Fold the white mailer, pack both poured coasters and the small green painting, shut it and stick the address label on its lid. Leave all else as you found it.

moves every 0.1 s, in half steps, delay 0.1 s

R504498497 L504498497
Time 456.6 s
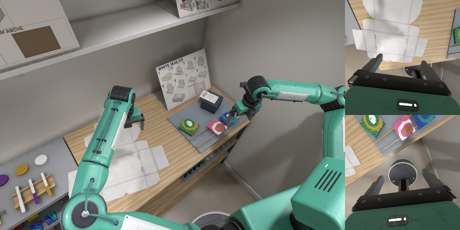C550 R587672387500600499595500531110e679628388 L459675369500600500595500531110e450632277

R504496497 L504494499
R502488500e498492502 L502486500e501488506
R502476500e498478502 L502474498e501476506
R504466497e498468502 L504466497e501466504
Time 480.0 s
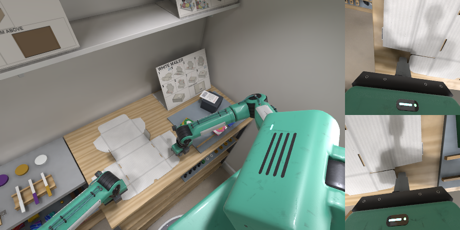C550 R524743377501600501578498562000e606657401 L447743317500600500578500562000e400661242

R485508484 L507504505
L505504503
L502504502
hold
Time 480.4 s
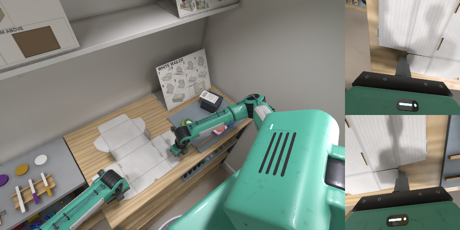C550 R523743376502600501578498562000e605657401 L448743318500600500578500563000e400661243

hold
R492500491 L506498501e499496508
R493492493498498502500 L510490500500498500500
R493484493 L511482502
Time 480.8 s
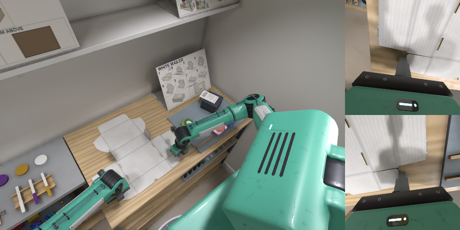C550 R523743376502600501578498562000e606657401 L448743318500600500578501563000e400661244

R492474491 L511474504
R490468490 L513468506
R488468488 L514468508
R485470486 L516468511
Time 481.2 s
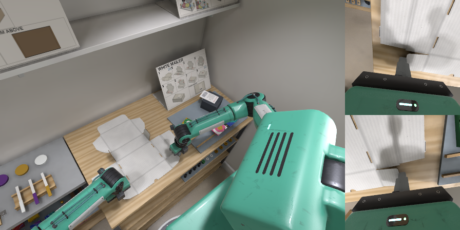C550 R521737375502600501578498563000e605655402 L449737318499600499577501563000e399659245

R488474488 L514472510
R504490501e511490502 L495492495
R523512518e528490499 L476514480
R526534522498500502500 L474536478
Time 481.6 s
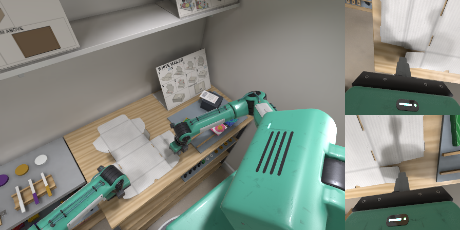C550 R523735377501600501578499563000e608653402 L448735317500600500577500563000e398657242

R516548509 L487546486
R492534491 L511534506
R474510476 L528510522
R476488480 L524488520
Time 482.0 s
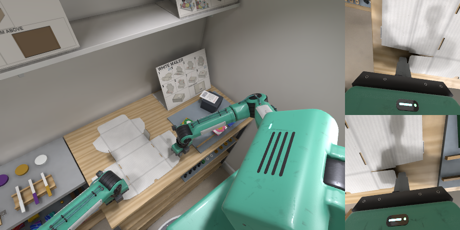C550 R522742376501600500578499563000e606657401 L449742318500600499577501563000e400661244

R485472486 L516472511
R481460481497500505500 L523460514505502495500e494486513
R473460474495500507500 L530460521507500493500
R466468467492500512500e487494504 L537466526508500488500
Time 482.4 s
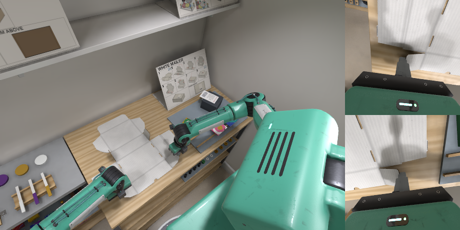C550 R519735374500600500578500563000e604655402 L452734320501600501577499563000e399658246

R459478462487500517500 L542476531511502484500
R457494461485500519500 L544494533515500483500
R462500466489500516500 L538498530514500485500
R464504466493500509500 L539504528509500490500
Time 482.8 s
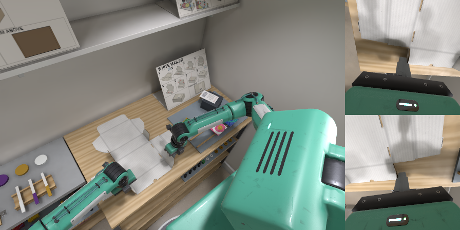C550 R510732367488599491577515562000e602657402 L460732327512599510577484562000e400661248

R466512465497500505500 L539510528
R467522471 L535522526
R474530476 L528530524
R481534483 L521534517
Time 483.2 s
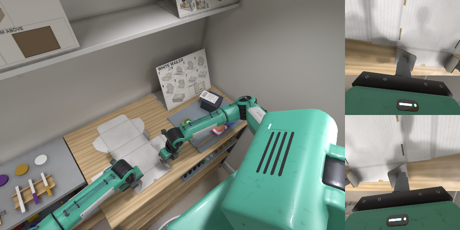C550 R504736361486598489576517562000e596660401 L467735332514598511576482562000e403665253

R490532488e479514494 L514530510
R497518492 L507516503
R502498500 L502498498
R514474510 L490474488e486478490
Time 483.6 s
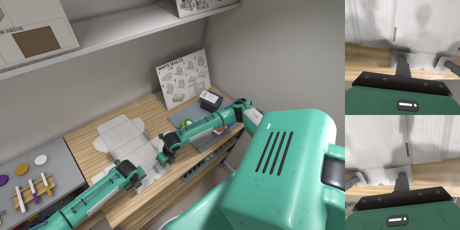C550 R502741359486598489576518562000e592663399 L469740334514598511576482562000e406669256

R528456522 L476456476
R540458530 L462460466
R543474539500496500500 L462474456500504500500
R528486554504474499500 L497488436501524504500
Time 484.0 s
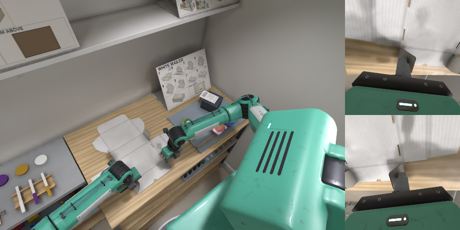C550 R508734364486598489576518562000e599659401 L463733329514598511576482562000e402663251

R507492566506452499500 L537496423501548506500
R489496569508444499500 L567498428499558508500
R481498568508442499500 L580500448499558508500e508510537
R472500564508442499500 L589502489501558508500e520518580
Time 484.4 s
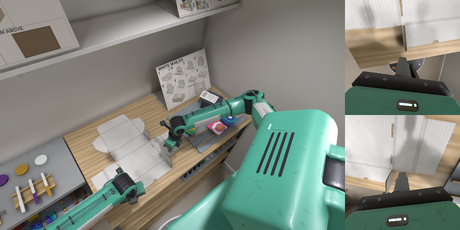C550 R509732379490599489550514585000e602653403 L472732314512599507594486532000e400661245

R466500563508442499540 L594504525501558508540e533524612
R464500561508442499540 L589504548499558508540e544522626
R462500559508440499540 L586504554499558506540e552514627
R459500556508440499540 L585506556499558506540e559508622
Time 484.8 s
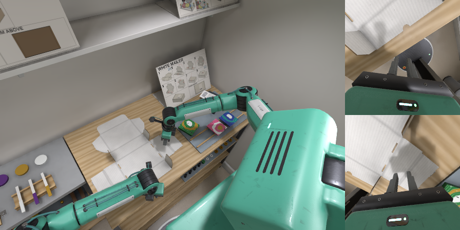C550 R501733393496600491508509599036e593649405 L491733320509600503599492487034e407666266

R459500556510442498536 L583506557501558508540e567500616
R457500556510442500500 L585504556501558508540e572494611
R454502551508442501500 L583504557501558506529e576492603
R445504536508442499500 L583504557501558506500e581490594
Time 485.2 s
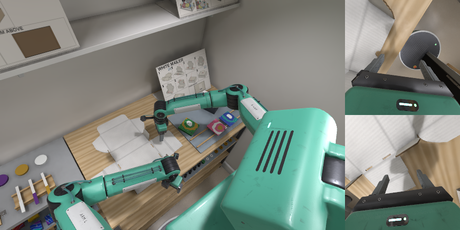C550 R490734407499600496459503591079e578647404 L512735334503600500581497441110e427666298

R442504518508446499500 L579504555503552506500e581488581
R456502504506466501500 L555502535503532504500
R479500497 L525500516502510502500
R491498495 L509498503
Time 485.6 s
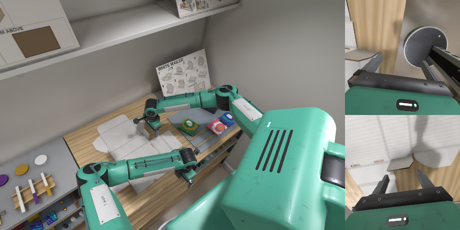C550 R482735410500600500437500577079e569647403 L524736343500600500563500422110e439664309

hold
hold
L500500498500500500500
hold
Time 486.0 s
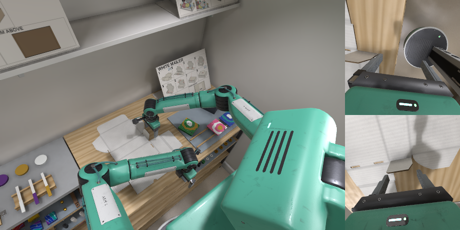C550 R481735410500600500437500578079e568647402 L525736343500600500563500422110e440664310

L500498498
L498498498
R499498496 L496498499
hold
hold
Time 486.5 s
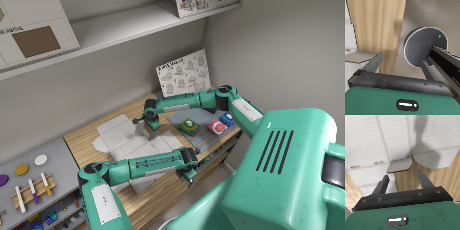C550 R481735410500600500437500578079e568647402 L524736343500600500563500422110e440664310

hold
R478498477 L498500502
R459498460500498500500 L497502507
R475498462e470500491 L490500512
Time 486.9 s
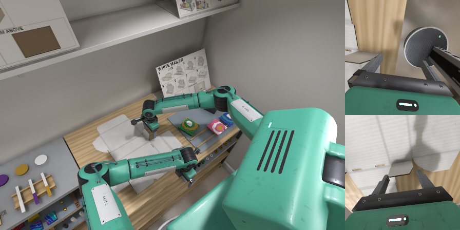C550 R476735406500600500437500577079e564648401 L524736344500600500563500423110e440664310

R502496473 L486498515
R515488481 L488488514
R517480481 L490480512
R520476476 L483480519509500507500
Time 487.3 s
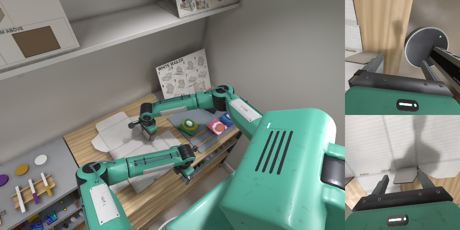C550 R477734402499600501437499577081e565647401 L522735347500600500563500422108e439663310

R523474468 L476482524517500513500
R532476460495500495500 L467486534524498520500
R537482457490500490500 L461496543528498524500
R537492455488500488500 L454506551528500524500
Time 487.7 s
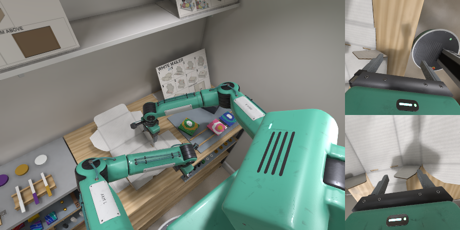C550 R481727396499600500437499577081e570644404 L518731352490599513563516424107e439659312

R535498457486500488500 L452516551524500522500
R536506459486498488500 L457526548521500519500
R532514462488498490500e504506499 L464532539519500517500e507500507
R527520467493500493500 L477528520510500509500
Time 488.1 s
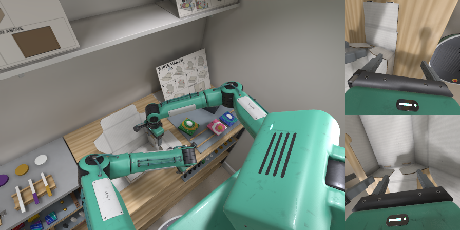C550 R489725387505600493437509577079e574643405 L509732363471589536557546431110e441655315

R522524476500500498500 L491520506
R514528485507500505500
R505528491512500508500
R501524496509500505500
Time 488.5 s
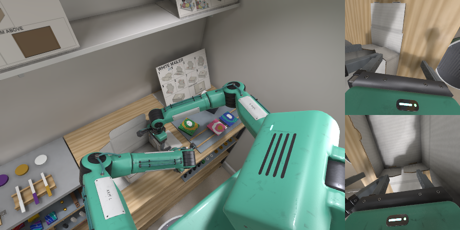C550 R491727384501600498437502577078e576644405 L507733365470587538556548433110e441655316

hold
hold
L507496485
L508476474
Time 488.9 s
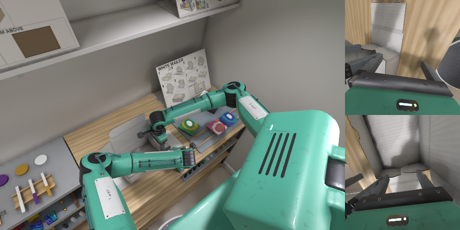C550 R491727384500600501437499577078e577644405 L508733364470588537556547432110e441655316

L474460464
L437452452498500498460
L418452445500500500460e416456449
L416454446500496498460e419456443
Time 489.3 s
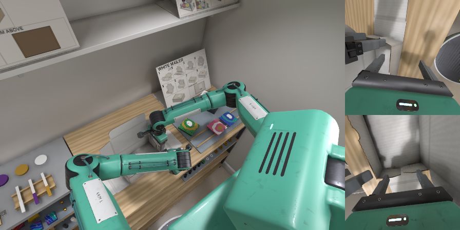C550 R491727384500600501437499577078e577643405 L497723355471589536556546431076e428649309

L414460446499476492460e421468432
L411468444497456484460
L408482447497448482462
L404496448497446482500
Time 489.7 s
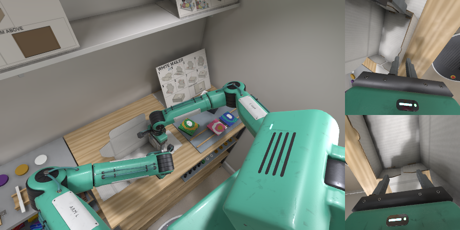C550 R491727384500600501437499577078e577643405 L478716343472592527577538449000e411645291

L402502450497446482500e442500396
L404504451499446482500e450492397
L405506453499446482500
L405510455497446482500
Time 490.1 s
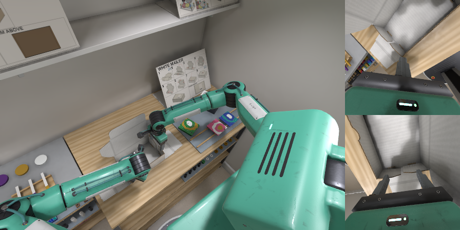C550 R491727384500600501437499577078e577643405 L456717333477596515596525485000e399644268

L404518464497448482500
L404526474499448482500
L406534482499446482500e488498431
L407540488497446482500
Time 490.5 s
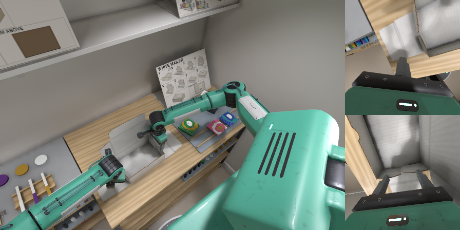C550 R490727384500600501437499577078e577643405 L435723327487599505596512525000e395644248

L409542489497448482500
L413546491499450484500
L428562496500458486500
L453574498498470490500
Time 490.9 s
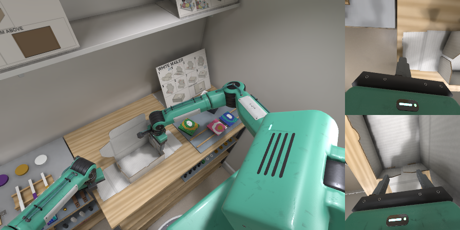C550 R490727384500600501437499577078e577643405 L418732325497600501583502555000e395646241

L480556501499484496500
L496532503
L502514502e502502510
L502510502
